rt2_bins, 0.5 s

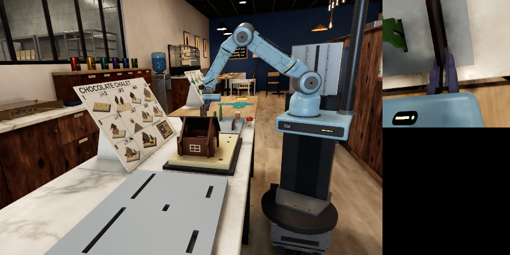R 317 -461 887, 61 23 -75, 36 -93 0, 6. Base. Camera 1379 256 1132, -76 -59 -27, -60 80 -5

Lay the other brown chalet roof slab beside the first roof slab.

0 129 129 140 128 128 128 245 128 128 128
